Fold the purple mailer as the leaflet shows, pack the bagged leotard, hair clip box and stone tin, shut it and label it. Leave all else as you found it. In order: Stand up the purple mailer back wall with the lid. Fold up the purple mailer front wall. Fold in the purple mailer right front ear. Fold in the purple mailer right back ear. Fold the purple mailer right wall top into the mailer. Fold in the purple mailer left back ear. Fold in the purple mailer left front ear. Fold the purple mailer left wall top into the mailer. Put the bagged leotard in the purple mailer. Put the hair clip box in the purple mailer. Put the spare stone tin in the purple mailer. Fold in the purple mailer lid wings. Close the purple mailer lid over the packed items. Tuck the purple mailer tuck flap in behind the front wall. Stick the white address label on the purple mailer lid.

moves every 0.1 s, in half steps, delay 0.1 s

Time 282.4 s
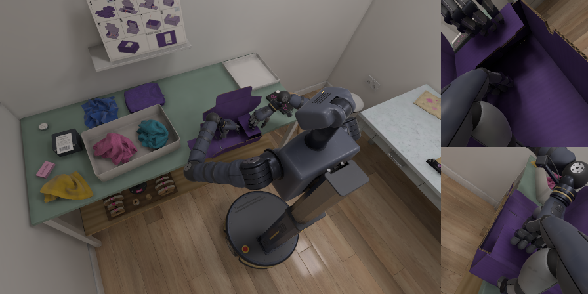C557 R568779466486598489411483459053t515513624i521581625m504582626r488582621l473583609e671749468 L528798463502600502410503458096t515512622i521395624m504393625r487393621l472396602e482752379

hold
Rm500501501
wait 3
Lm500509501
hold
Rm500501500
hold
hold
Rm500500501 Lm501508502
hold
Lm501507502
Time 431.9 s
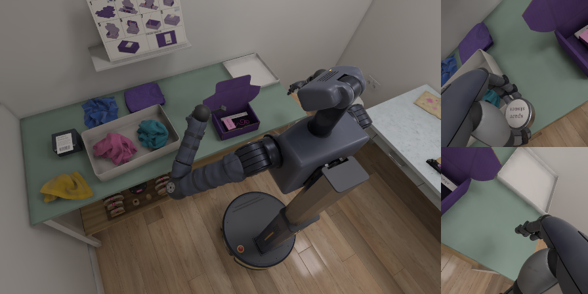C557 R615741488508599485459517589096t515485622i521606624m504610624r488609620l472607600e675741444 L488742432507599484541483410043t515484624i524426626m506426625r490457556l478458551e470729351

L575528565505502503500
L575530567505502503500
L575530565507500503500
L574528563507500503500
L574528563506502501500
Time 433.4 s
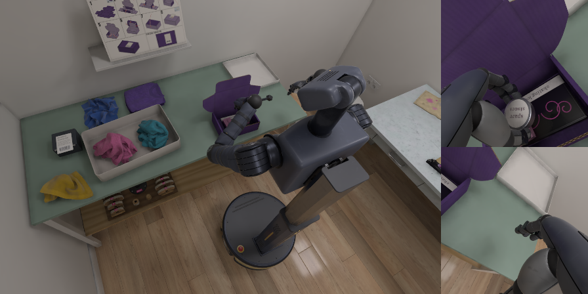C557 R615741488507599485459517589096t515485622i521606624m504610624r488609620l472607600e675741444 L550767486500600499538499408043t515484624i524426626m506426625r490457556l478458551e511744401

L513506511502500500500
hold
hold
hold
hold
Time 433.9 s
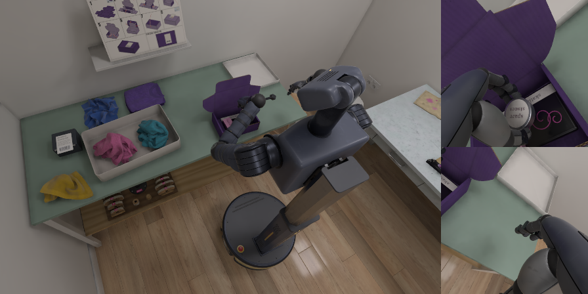C557 R615741488507599485459517589096t515485622i521606624m504610624r488609620l472607600e675741444 L550767486500600500538500408043t515484624i524426626m506426625r490457556l478458551e512744402

L500500498
hold
hold
hold
hold
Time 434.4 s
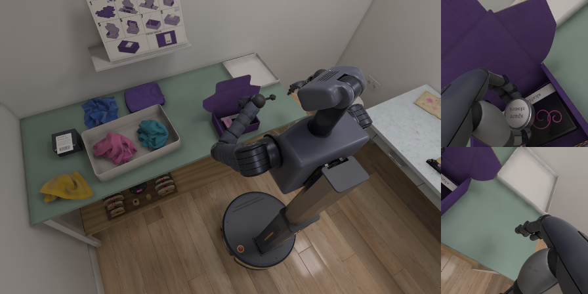C557 R615741488507599484459517589096t515485622i521606624m504610624r488609620l472607600e675741444 L550767486500600500538500408043t515484624i524426626m506426625r490457556l478458551e512744402

L496538511
L493576522
L493594516
L497590505
L500572500e505512486
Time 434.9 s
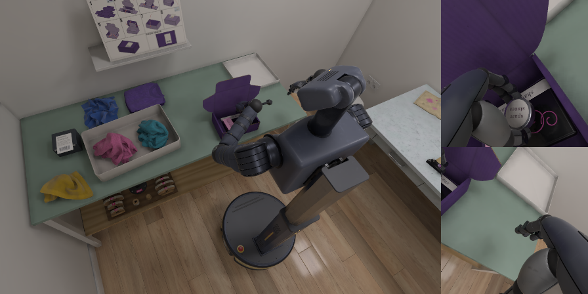C557 R615741488507599484459517589096t515485622i521606624m504610624r488609620l472607600e675741444 L549785489500600499538499408043t515484624i524426626m506426625r490457556l478458551e514747399

L501550498t500489499i500507499m500506499e503506493
L500524500t500496500i500502500m500502500
Lt500501500i500499500m500499500
Lt500502500i499497500m500498500
Lt500503500i500496500m500497500
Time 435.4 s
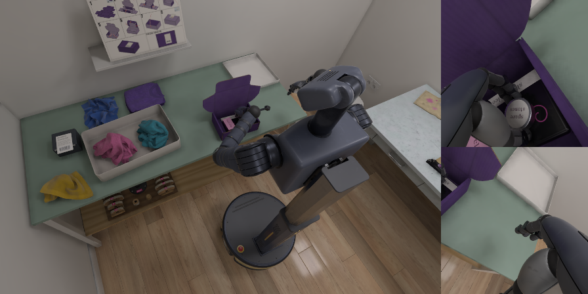C557 R615741488507599485459517589096t515485622i521606624m504610624r488609620l472607600e675741444 L549792489500600500538500408047t515486624i524424626m506425626r490457556l478458551e514748398

Lt500504500i500496500m500496500
Lt500508500i500489500m500489500r500502503l500501504
Lt500506500i500491500r500503504l500501503
Lr500502506l501502505
Ll500500503
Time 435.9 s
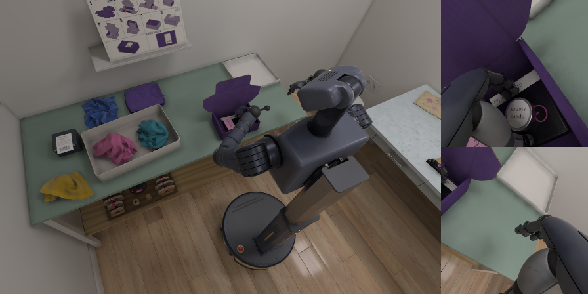C557 R615741488507599484459517589096t515485622i521606624m504610624r488609620l472607600e675741444 L549792489500600500538500408066t515494625i524413626m506413626r490460560l478460554e514748398

Ll500500503
Lr500500502l500500502
Lr500500502
Lr500500502l500500501
Lr500500502l500500501
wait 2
L498474500
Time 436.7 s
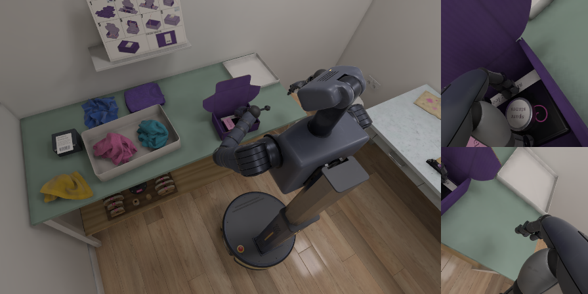C557 R615741488507599484459517589096t515485622i521606624m504610624r488609620l472607600e675741444 L549792489500600500538500408067t515494625i524413626m506413626r490460566l478460559e514748398

L499444502l501501501
L499422502
L501412498
L507416484
L515428468e492492508
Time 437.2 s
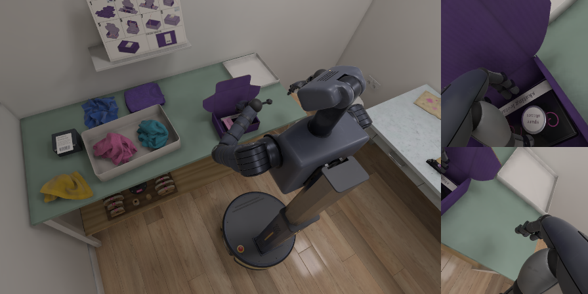C557 R615741488507599484459517589096t515485622i521606624m504610624r488609620l472607600e675741444 L549772488500600500538500408067t515494625i524413626m506413626r490460566l479461560e513745401

L524446443
L529462432
L520480452
L506494482
hold
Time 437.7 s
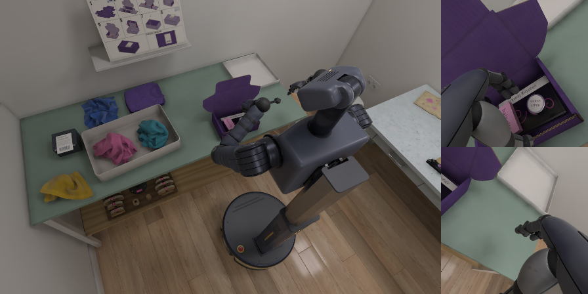C557 R615741488507599485459517589096t515485622i521606624m504610624r488609620l472607600e675741444 L554763476500600500539500408067t515494625i524413626m506413626r490460566l479461560e512747399

hold
hold
L502500500
L504500499
hold
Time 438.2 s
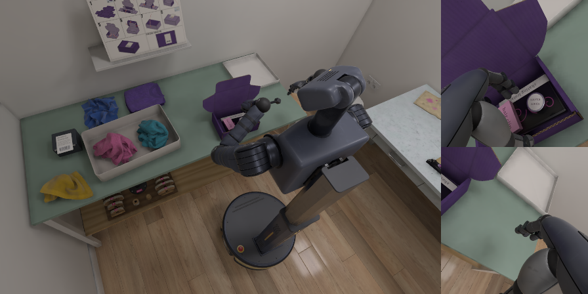C557 R615741488507599485459517589096t515485622i521606624m504610624r488609620l472607600e675741444 L554763476500600500538500408067t515494625i524413626m506413626r490460566l479461560e513747399

hold
L500500500
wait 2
Li500499500
Lt500504500i499494500m500497500r500500503l500500501
Lt500510500i498492500m499490500r499498527l501502514
Lt500515499i498486499m498485500r497473550l499490538
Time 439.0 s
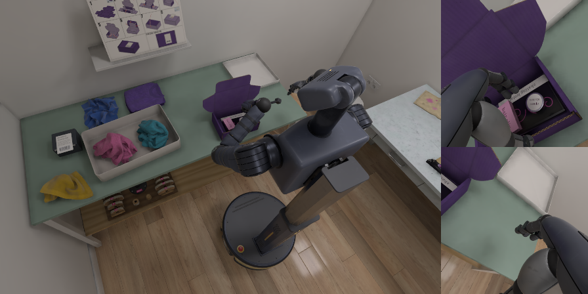C557 R615741488507599484459517589096t515485622i521606624m504610624r488609620l472607600e675741444 L555764476500600500538500408072t515497625i523409626m506411626r490460569l479462561e513747399

Lt500513498i498487498m498485499r496441548l493458546
Lr499443526l492438527
Lr501468506l495451504
Lr501486498l499475493
Lt500501500r500491498l500490495
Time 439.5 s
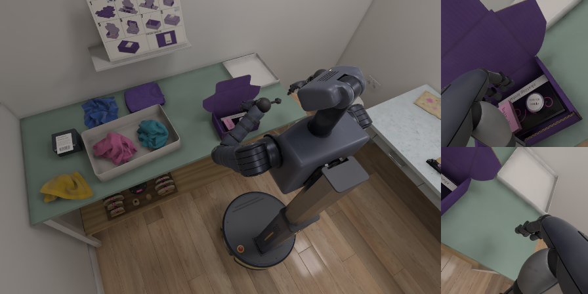C557 R615741488507599484459517589096t515485622i521606624m504610624r488609620l472607600e675741444 L555764476500600500538500408096t515512623i521394624m504394625r488400623l472401605e513747399

hold
Rt500501500i501503499m500499500
Rt500502501i501501500m500498501r500499500l500499501
Rt500503501m500497501r500498501l500497503
Ri500499500l500499501
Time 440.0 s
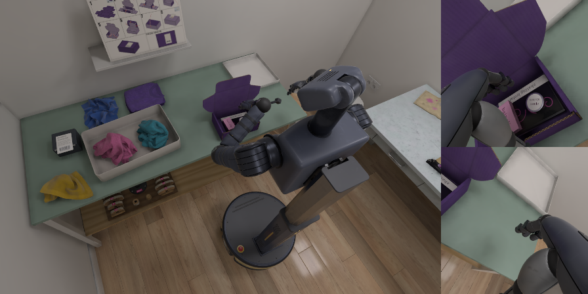C557 R615741488507599484459517589096t515486622i521607624m504608625r488609620l472607600e675741444 L555764476500600500538500408096t515512623i521394624m504394625r488393622l472396602e513747399

Rr500498501l500498501
hold
Rl500498501
Rl500498501
hold
R498500500t500502501i500497501m500497500r500497500l500498502 L496500499t500497501i500502501m500502500r500503500l500501501
R495504505497500507500e505500497 L478496495503500495500
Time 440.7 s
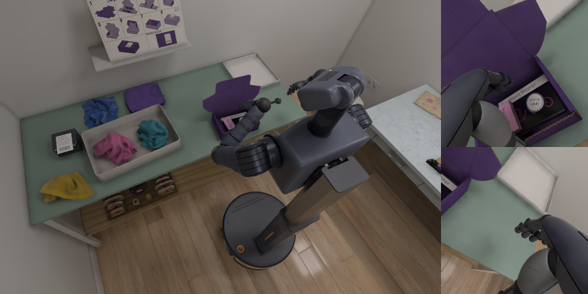C557 R615741488507599484459517589096t515488623i521606624m504607625r488607621l472602603e675741444 L554764476500600500538500408096t515512623i521394624m504394625r488393622l472396602e513747399

R491508512497502513500t500505501i500495501m500495500r500496500e510498491 L459494491505500488500t500495501i500505501m500505500r500504500l500503502
R489508515497502515500t500504501i500497501e512498489 L450494489507500486500t500492502i500505502m500501501r500503500
R487506513497502515500t500505501i500496501m500495501r500495500l500498501e508500492 L450494489507500486500t500496500i500504500m500505500r500503500l500501501
R489508513497502515500t500506501i500496501m500499500l500498501 L451496491505500486500t500496501i500502501m500502501r500504500l500502501
R489510515497502515500t500510502i500494501m500498500r500495500l500496502 L451496491505498486500t500493501i500503501m500503500r500506500l500504502
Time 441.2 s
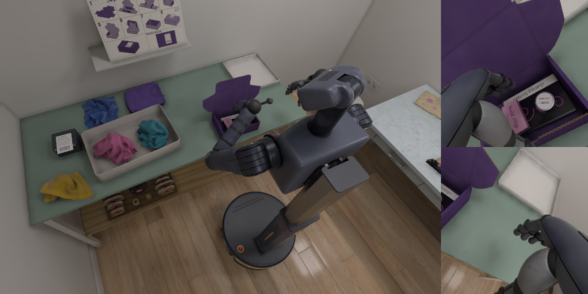C557 R612743491496598482458515589090t515494624i521600626m504600625r488600621l472600605e677741442 L544762474511599505538501408089t515504625i521401626m504400625r488399622l472399604e503748389

R489508515498502517500t500501500i499500500m500499500 L451494491505498485500t500501500i500501500m500501500r500504500
R489508513496502517500t500505500i500498500m500498500r500496500l500496502 L451494491507500484500t500497500i500501500m500502500r500503500l501503502
R489510513495504515500t500499499i500499499m500496500r500497500l500498501 L450494489507500486500t500501499i500500499m500504500r500503500
R489510513497504515500t500501499i500497499m500495500r500495500l500497501 L450496489505500486500t500499499i500507499m500505500r500505500l500504502e462492460
R489508515497502515500t500502499i500497499m500495500l500497501 L451496491505500486500t500498499i500507499m500505500l500503501
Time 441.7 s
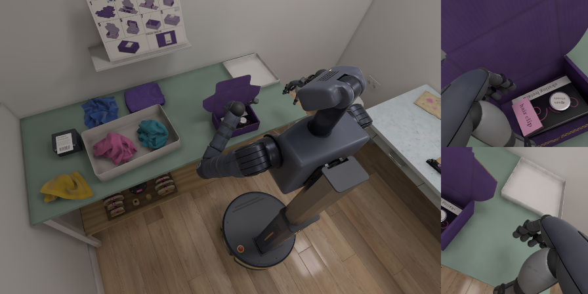C557 R609746495481596479458512590080t515501625i521595626m504596625r488594621l472595607e675744438 L531761472524597510539500408082t515501625i521403626m504404625r488406622l473406607e493747378

R489508515497502515500t500504500i500495500m500495500r500495500 L453496491507500486500t500496500i500503500m500505500r500505500l500504502
R489510515497502515500t500505500i500494500m500495500l500496501 L453496491507500486500t500495500i500504500m500505500r500504500
R489510513497502515500t500505500i500494500m500495500r500495500l500494501 L453496491505500486500t500495500i500505500m500505500r500505500l500505501
R489508513497502515500t500504500i500494500m500495500l500495501 L451494491505500486500t500495500i500504500m500505500l500503500
R489510515497502515500t500504500i500494500m500495500r500495500l500495501 L451496491505500486500t500495500i500504500m500505500r500505500l499501499
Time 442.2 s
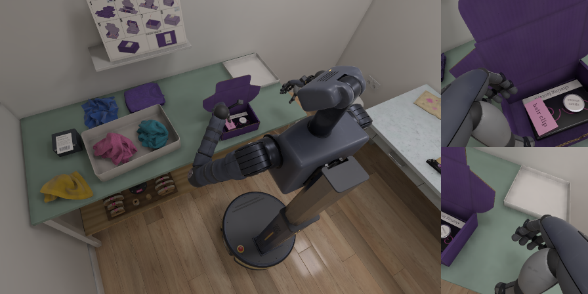C557 R605748499467591476458508591066t515507624i521587625m504588625r488587621l473588609e672747436 L518759470536592515539500408068t515495624i521413625m504412625r488413622l473414610e486745367

R489510515497502515500t500504500m500495500 L451496491507500486500t500495500i500504500m500505500l499499499
R489508515495502515500t500504500i500495500m500495500r500495500l500495500 L450496489507500486500t500496500i500504500m500505500r500505500l499498498
R489508513495502515500t500504500m500495500 L452496489507500486500t500496500i500504500m500505500l499497498
R489510513497502515500t500504500i500495500m500495500r500495500l500496500 L453496491505500486500t500496500i500505500m500505500r500505500l500503498
R489510513497502515500t500504500m500495500l500497500 L451496491505500486500t500496500i500505500m500505500
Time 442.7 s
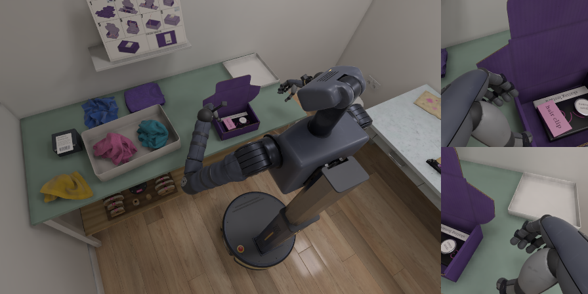C557 R601750503454585474459506591052t515512624i521579625m504580625r488580621l473581609e668750434 L505758467548585520538500408054t515488624i521419626m504420625r488420622l473416609e480741357

R489510515497502515500t500504500i500495500m500495500r499495500l500495500 L451496491505500486500t500496500i500505500m500505500r500505500l500505500
R487510515497502515500t500504500m500495500r499496500 L453496491505500486500t500496500i500505500m500505500l500505500
R487510513497504515500t500504500i500496500m500495500r500495500l500496500 L453496491507500486500t500496500i500505500m500505500r500505500l500506500
R489510513497504515500t500504500i500496500m500496500r500496500l500497500 L453496491507500486500t500496500i500505500m500504500l500505500
R489510513497502515500t500504500i500496500m500495500r500495500l500495500 L451496491505498486500t500496500i500506500m500505500r500505500l500505500
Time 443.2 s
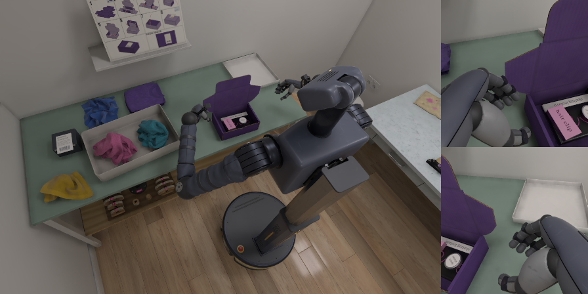C557 R597753507442576473460502592039t515518624i521573625m504572625r487573621l473575609e664752432 L493756465559577525538501408040t515482624i521427626m504428625r488427622l473425609e476737351

R489510515495502515500t500504500i500496500r500496500 L451496491505498486500t500496500l500504500
R489510515495502515500t500505500i500496500m500496500r500496500l500496500 L453496493507500484500t500496500i500504500m500504500r499505500l500504500
R486510518494506520500t500505500 L459498499508498482500t500495500l500503500
R484508520495510522500t499505500 L469500509509494479500t500495500r500502500
R481506523492514527500t500505499i500498500m500498500 L481504523511490477500t500498500i500502500
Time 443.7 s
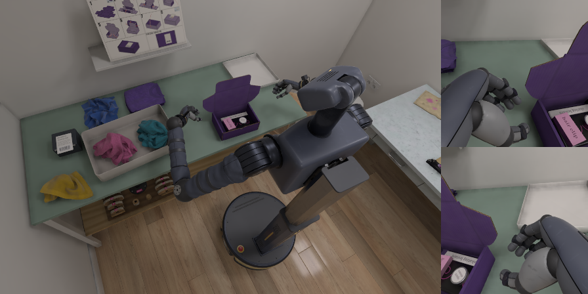C557 R593755511429564472463500593026t516525624i521567625m504567625r487567621l473569609e658755431 L481755464569565531540500408027t515476624i521434626m504433625r487433622l473431609e477737350

R482506527491516531500t500502500i500499500m500499500r500499500l500499500 L489504533514488472500t500495499i500504499m500503499l500501500
R480506527489518531500t500504499i500498500m500499500 L495506540515486470500t500499500i500501500m499500500
R478506528489518531500t500499500i500501500 L495506540515484470500r500501500
R477506526491518531500t500499500i501500500e473506490 L495506540515484470500t499500500m500499500
R475504524491516531500e484504492 L499506539514486470500t500499500
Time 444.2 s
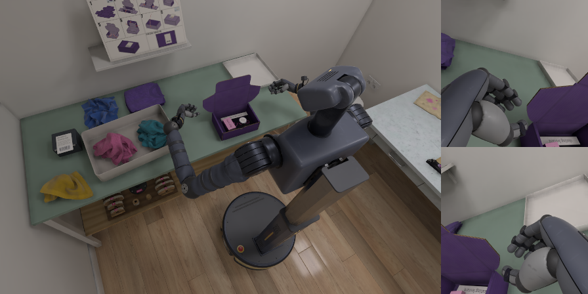C557 R587756519410539479478501598021t515529624i521566625m504565625r487566621l473568609e648757428 L479755474579540547551500414023t515473624i521435626m504434625r488434622l472432609e485745358

R464504515492514527500e484504492 L514504540512488474500t500499500m500501500
R458504506494512520500e483506490 L525504537510490481500
R473502500496508509500i499500500e492504492 L517502521
R491500498499502502500 L507500504501498496500
hold
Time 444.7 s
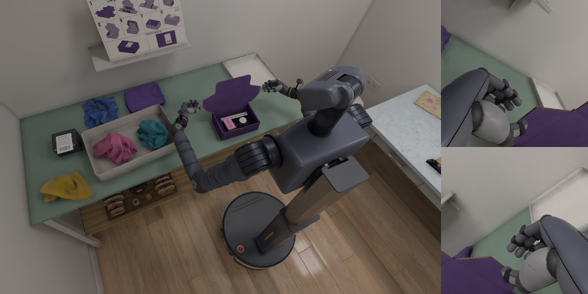C557 R579756522403522487488503599022t515528624i521566625m504565625r487566621l473568609e645758427 L482756483580521556558497418022t515472624i521435626m504435625r488434622l472432609e492749364

R500500500
hold
hold
R498500500 L498500500
L498500499
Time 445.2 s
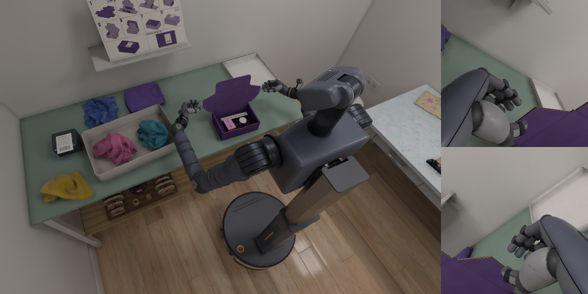C557 R579756522403522487487503599022t515528624i521566625m504565625r487566621l473568609e645758427 L482756483580521556558497419022t515472624i521435626m504435625r488434622l472432609e492749364

hold
hold
R496500499 L502500501l500501500
R478500495t500502500i500499500m500499500l500499500e504498501 L519500510
R460498489500498500500t500507498i500497499m500498499r500499500e511498504 L537500518498502500500i500501500
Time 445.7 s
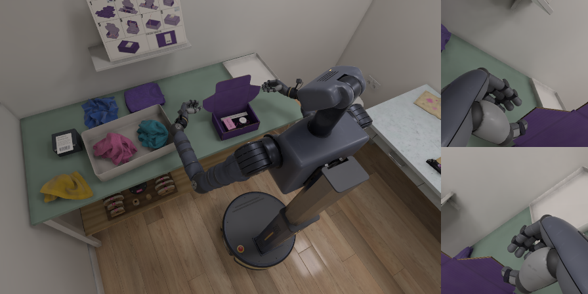C557 R578756522403522487488503599022t515528624i521566625m504565625r487566621l473568609e645758427 L482756483580521556558497419022t515472624i521435626m504435625r488434622l472432609e493750364

R451500485t500501500i500499500m500499500e512498505 L548500522t500499500i501500500
R449500483498498500500t500504500i500498500m500499500e508498506 L549500523i500501500r500501500
R449500483498498500500t500498501i500501500m500501500e497498505 L549500523m500501500
R454500486500498500500t500498501i500501500e494498508 L542500521
R471500490500498500500e497498505 L527500512
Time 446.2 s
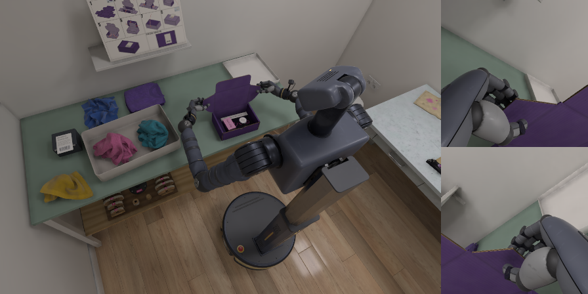C557 R564756518403521485485504599017t515532624i521564625m504564625r487565621l473568609e646758428 L495756489581522555557497418020t515471624i521436626m504435625r488435622l472433609e496751367

R491500496 Li500499500
R500498500t500499500
Rt500502500i500498501m500497501r500497500l499497500 Lt500497500i500502500m500503500r500502500l500503500
Rt500505499i500499500m499500500 Lt500494499i500504499m500501500
Rt501513496i500495498m500498499 Lt500498500i500502500m500502500r500502500
